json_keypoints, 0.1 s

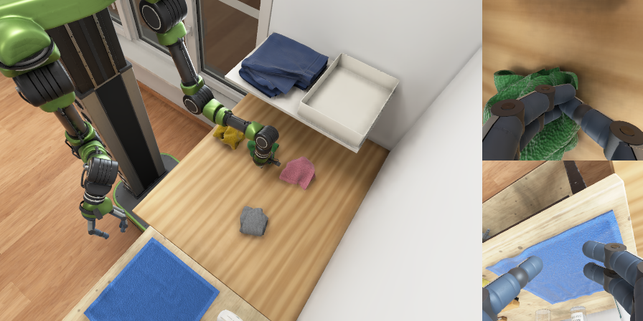R 376 -362 231, 40 -11 -91, 33 94 4, 37, tips 0 -27 146, 12 27 146, -12 27 146. L 540 305 43, -4 50 -87, 7 -86 -50, 0, tips 0 5 145, 12 3 144, -12 -7 148. Base. Camera 870 -376 1241, -30 43 -85, 77 64 5
{"right": {"points": [327.3, -349.0, 340.1, 366.3, -388.9, 230.0, 385.5, -335.1, 232.2], "thumb": [0.0, -27.5, 145.6], "index": [11.5, 26.7, 146.2], "middle": [-11.5, 26.7, 146.3]}, "left": {"points": [544.2, 245.1, 146.8, 540.4, 295.9, 37.6, 538.9, 313.2, 47.6], "thumb": [0.0, 5.0, 145.3], "index": [11.5, 2.7, 144.0], "middle": [-11.5, -7.2, 148.4]}, "base": [0.0, 0.0, 0.000]}

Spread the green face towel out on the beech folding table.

{"right": {"thumb": [0.0, -27.7, 145.5], "index": [11.5, 26.9, 146.1], "middle": [-11.5, 26.6, 146.2]}, "left": {"points": [542.6, 228.7, 177.8, 539.4, 268.8, 64.3, 537.7, 286.9, 72.5], "thumb": [0.0, -24.4, 125.7], "index": [11.5, 19.4, 133.5], "middle": [-11.5, 22.8, 131.5]}, "base": [0.1, 0.1, 0.000]}
